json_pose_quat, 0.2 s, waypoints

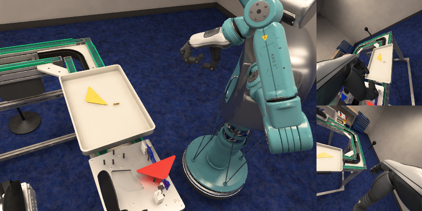R 520 0 1306, 0 0 -100, 100 0 0, 96, tips 15 -12 123, 21 106 124, 4 106 125. L 321 399 1259, 0 0 -100, -100 0 0, 15, tips 17 -25 106, 17 -67 108, 6 -44 74. Camera 304 941 1644, 13 -67 -73, -94 -31 12
{"right": {"position": [0.520, 0.000, 1.306], "rotation": [0.000, 0.707, 0.707, 0.000], "gripper": 0.096, "thumb": [0.015, -0.012, 0.123], "index": [0.021, 0.106, 0.124], "middle": [0.004, 0.106, 0.125]}, "left": {"position": [0.321, 0.399, 1.259], "rotation": [0.000, 0.707, -0.707, 0.000], "gripper": 0.015, "thumb": [0.017, -0.025, 0.106], "index": [0.017, -0.067, 0.108], "middle": [0.006, -0.044, 0.074]}}

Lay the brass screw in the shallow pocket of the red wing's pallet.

{"left": {"gripper": 0.010, "thumb": [0.018, -0.029, 0.105], "index": [0.018, -0.062, 0.106], "middle": [0.006, -0.044, 0.073]}}
